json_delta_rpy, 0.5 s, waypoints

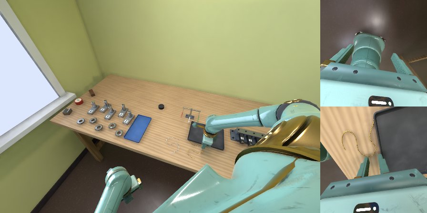R 256 -497 47, 1 0 -100, 55 -83 1, 26. L 285 -11 45, 0 0 -100, 0 -100 0, 110. Head -36 43. Camera 89 -49 736, 60 -43 -68, -58 -81 0

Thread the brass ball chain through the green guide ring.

{"right": {"position": {"x": -10.9, "y": 87.5, "z": -11.1}, "rotation": {"roll": 0.2, "pitch": 0.4, "yaw": -1.4}}, "left": {"position": {"x": 0.1, "y": 0.1, "z": 0.0}, "rotation": {"roll": -0.1, "pitch": 0.0, "yaw": 0.0}}}
